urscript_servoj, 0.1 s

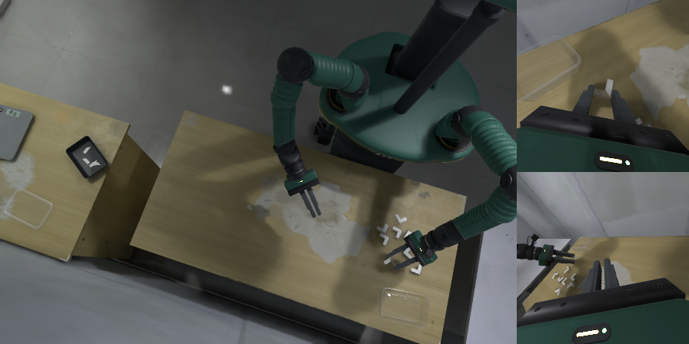R joints 54 40 28 135 93 47 23, 475 -155 942, 59 69 -42, 65 -71 -25, 9. L joints 16 45 1 125 119 33 6, 518 184 817, 52 -37 -77, -65 -75 -8, 37. Torso joints 624. Base. Camera 721 -285 2178, -24 -8 -97, -36 93 1
servoj([0.9496, 0.7042, 0.4888, 2.3619, 1.6260, 0.8209, 0.4039]) # right
rq_move(235) # right
servoj([0.2779, 0.7825, 0.0245, 2.1873, 2.0803, 0.5767, 0.0964]) # left
rq_move(169) # left
set_torso([0.624])
set_base([0.000, 0.000, 0.0000])

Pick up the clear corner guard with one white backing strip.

servoj([0.8417, 0.7185, 0.5327, 2.2946, 1.6642, 0.7280, 0.5096]) # right
rq_move(233) # right
servoj([0.3114, 0.8652, 0.0248, 2.1257, 2.0271, 0.7928, -0.0843]) # left
rq_move(191) # left
set_base([0.000, 0.000, 0.0001])
